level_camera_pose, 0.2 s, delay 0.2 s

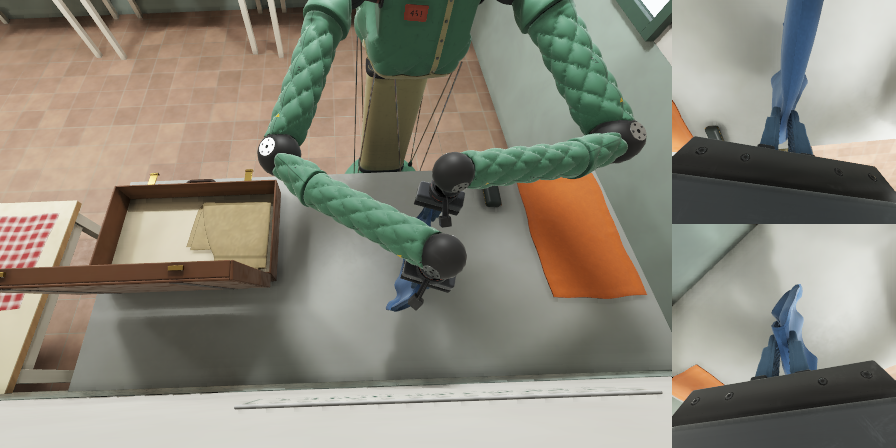R 194 785 206, 0 100 -1, -95 0 31, 13. L 247 785 403, 0 100 0, -95 0 31, 12. Base. Camera 1894, -2 90 43, 100 2 0
R549696301500600499405500531013 L562696351500600500405500531012 B500500500

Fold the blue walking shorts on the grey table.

R546688309500600500413500549008 L570687354500600501413500550007
